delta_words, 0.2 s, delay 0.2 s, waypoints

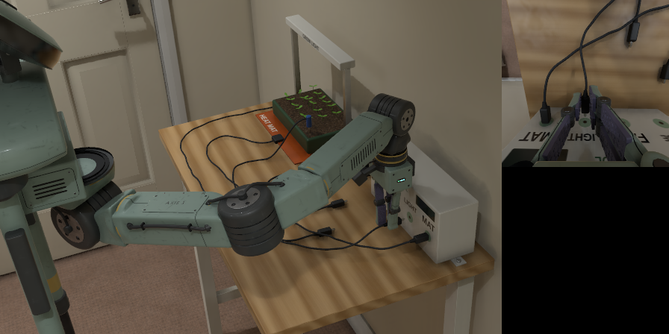R 202 928 1202, 0 100 0, -35 0 94, 13. Camera 1811, -5 54 84, 100 9 0

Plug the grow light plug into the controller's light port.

R right 10 away 4 close 13
